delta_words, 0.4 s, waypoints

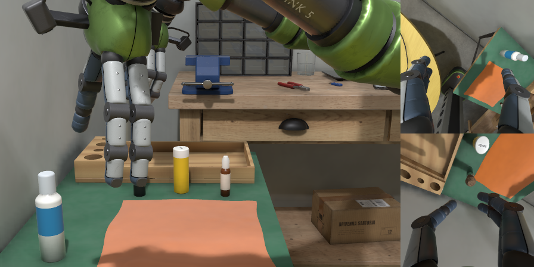R -119 154 900, -23 96 -14, 56 1 -83, 38, tips 0 -28 145, 12 27 147, -12 27 147. L -98 127 464, -18 98 1, -48 -10 87, 126, tips 0 75 145, 12 -74 147, -12 -74 147. Base. Camera 352, 0 25 97, 100 0 0

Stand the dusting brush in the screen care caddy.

R right 1 down 57 near 4 open 1t500500500i500500500m500500500 L down 49 B500500500
